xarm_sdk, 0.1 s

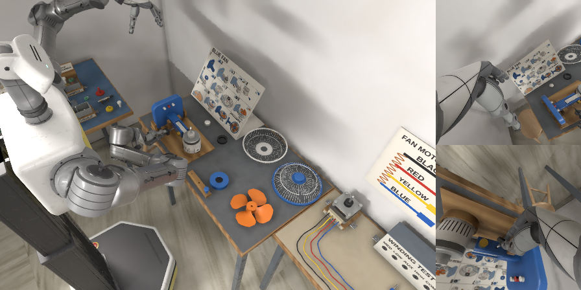R 461 216 873, 100 -2 -4, -3 26 -97, 0, tips 17 41 134, 18 57 135, 7 48 68, -11 47 60. L 529 385 1314, 0 0 -100, -100 0 0, 104, tips 9 10 133, 25 -112 135, 7 -113 135, -11 -113 131. Base. Camera 122 -718 1959, 36 52 -77, 83 -56 1
right.set_servo_cartesian([461.0, 216.2, 873.2, -92.4, 15.0, -91.9])
right.set_gripper_position(0)
right.move_thumb(16.9, 40.7, 134.0)
right.move_index(17.7, 57.3, 135.4)
right.move_middle(7.2, 48.5, 67.6)
right.move_ring(-10.8, 46.8, 60.4)
left.set_servo_cartesian([528.8, 385.1, 1314.1, 179.9, -0.1, -90.0])
left.set_gripper_position(850)
left.move_thumb(8.8, 9.9, 133.1)
left.move_index(24.9, -112.5, 134.8)
left.move_middle(6.5, -112.6, 135.3)
left.move_ring(-11.4, -113.3, 131.3)
base.move(0.0, 0.0, 0.0)

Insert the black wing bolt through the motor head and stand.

right.set_servo_cartesian([467.2, 216.0, 873.2, -92.4, 15.0, -91.8])
right.set_gripper_position(3)
right.move_thumb(18.4, 57.0, 128.0)
right.move_index(20.5, 40.6, 128.6)
right.move_middle(7.2, 48.4, 68.2)
right.move_ring(-10.8, 46.3, 61.0)
left.set_servo_cartesian([528.8, 384.8, 1314.1, 179.9, -0.1, -90.0])
